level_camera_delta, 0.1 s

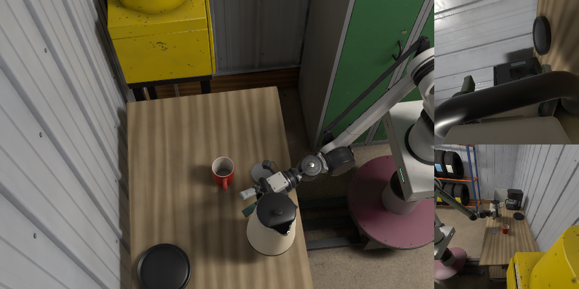R 7 1601 606, -87 3 -49, 5 100 -4, 121. Base. Camera 1793, -4 89 46, 100 5 0

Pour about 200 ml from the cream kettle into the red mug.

R504459552497515502504
